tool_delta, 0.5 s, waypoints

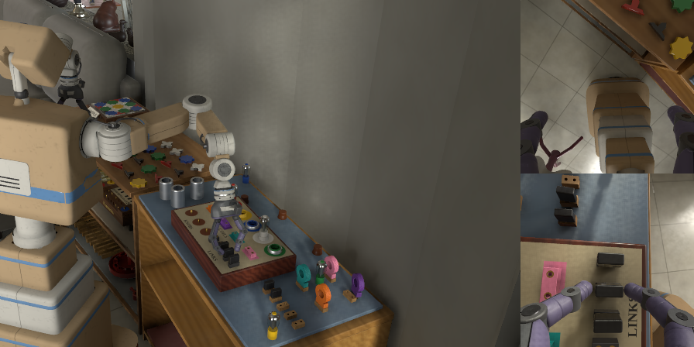R -31 969 1391, 14 92 -37, -87 -5 -48, 34, tips 0 -24 146, 0 26 146. L -627 824 1920, 0 100 0, 97 0 -23, 126, tips 0 75 146, 0 -74 147. Base. Camera 1079, 3 46 89, 100 -6 0

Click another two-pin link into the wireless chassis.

R571468509503490501513t500493500i500506500 L500500500 B500500500
